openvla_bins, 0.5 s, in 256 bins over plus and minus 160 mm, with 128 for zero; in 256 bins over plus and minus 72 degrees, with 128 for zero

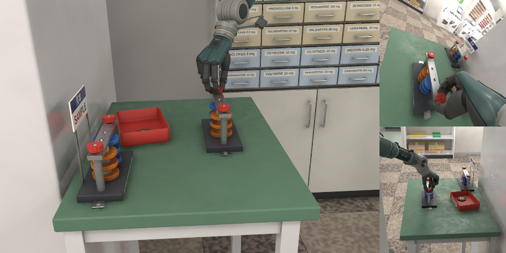R 78 -108 1050, 4 93 37, -61 32 -73, 20, tips 16 28 124, 24 62 125, 6 64 125, -10 40 63, -21 39 57. Camera 406, -3 -93 -37

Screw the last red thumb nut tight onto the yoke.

128 128 128 128 128 128 64 128 111 133 129 136 130 128 138 132 128 128 128 128 128 128
